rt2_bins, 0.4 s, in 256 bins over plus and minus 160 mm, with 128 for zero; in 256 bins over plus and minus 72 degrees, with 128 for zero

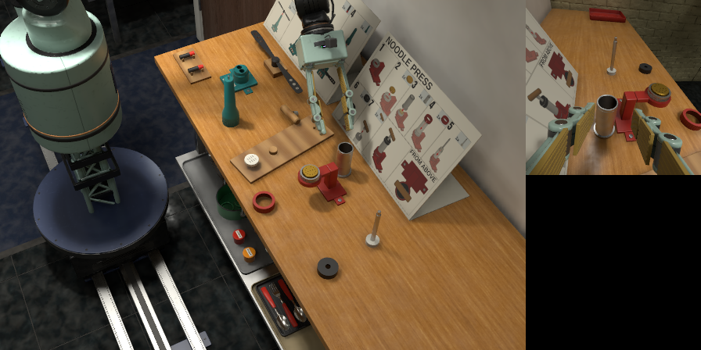R 594 -580 931, -19 -80 -57, -97 23 0, 61. Camera -123 -1591 2241, 28 56 -78, 90 -44 0

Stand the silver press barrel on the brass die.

0 139 124 104 128 128 121 156
